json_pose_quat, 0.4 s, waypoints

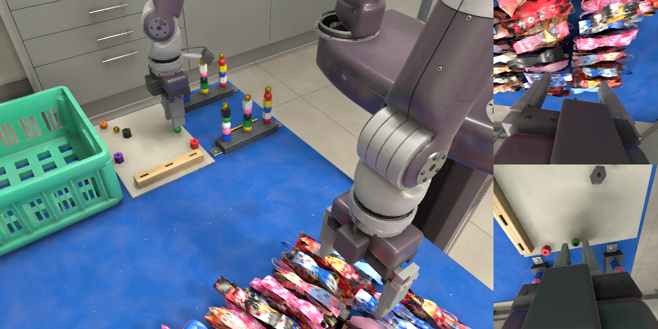R 386 -356 47, 0 0 -100, 0 -100 0, 26. L 373 179 107, 0 0 -100, 0 -100 0, 94. Base. Camera 650 329 566, -41 -61 -68, -83 56 0
{"right": {"position": [0.386, -0.356, 0.047], "rotation": [0.001, 1.000, 0.001, 0.000], "gripper": 0.026}, "left": {"position": [0.373, 0.179, 0.107], "rotation": [0.000, -1.000, 0.000, 0.001], "gripper": 0.094}, "base": [0.000, 0.000, 0.000]}

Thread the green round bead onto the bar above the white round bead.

{"right": {"position": [0.385, -0.356, 0.019]}, "left": {"rotation": [0.000, -1.000, 0.000, 0.000]}}
